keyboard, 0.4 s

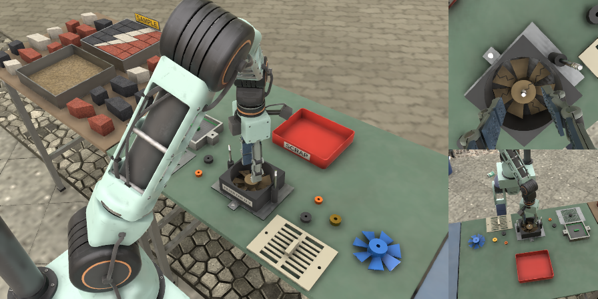R 28 725 716, 0 100 0, 31 0 -95, 56. Base. Camera 812, -4 68 73, 100 6 0

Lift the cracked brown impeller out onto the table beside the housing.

> d1 f31 s1
